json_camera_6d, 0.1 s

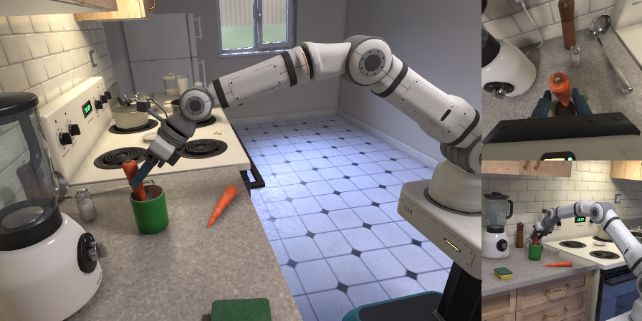R -239 40 704, -64 74 20, -6 -31 95, 42. Camera 452, -5 -91 -42
{"arm": {"position": [-0.239, 0.040, 0.704], "rotation": [-0.766, -0.593, -0.249, -0.064, -0.315, 0.947], "gripper": 0.042}}

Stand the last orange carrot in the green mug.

{"arm": {"position": [-0.236, 0.036, 0.703], "rotation": [-0.766, -0.593, -0.249, -0.064, -0.315, 0.947], "gripper": 0.042}}
